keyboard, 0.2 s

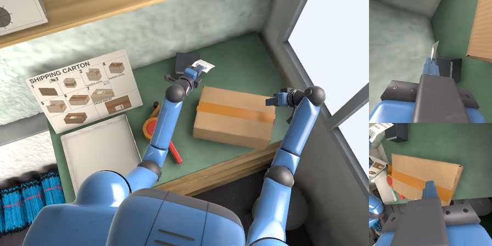R 350 1216 575, -49 82 29, 87 46 18, 0. L 64 1217 734, 45 45 77, -20 89 -40, 0. Base. Camera 1416, 0 93 37, 100 0 0

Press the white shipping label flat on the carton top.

R> a9 r3 w6 k4 e2 l1 L> d29 r12 s18 k1 e13 l1 x1
